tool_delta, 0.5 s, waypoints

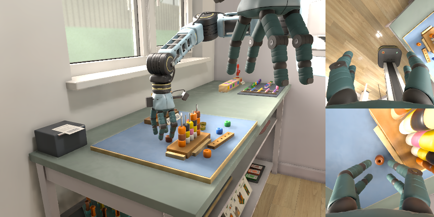R -8 285 763, 0 100 0, 35 0 -94, 34, tips 19 -25 131, 19 25 131, -19 24 131, -19 -25 131. L 153 48 387, 0 100 0, -23 0 97, 112, tips 19 66 131, 19 -66 131, -19 -66 131, -19 66 131. Base. Camera 337, -1 26 97, 100 4 0

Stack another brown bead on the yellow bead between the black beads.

R500500516500500500487t500506500i500495500m500495500r500505500 L500500500
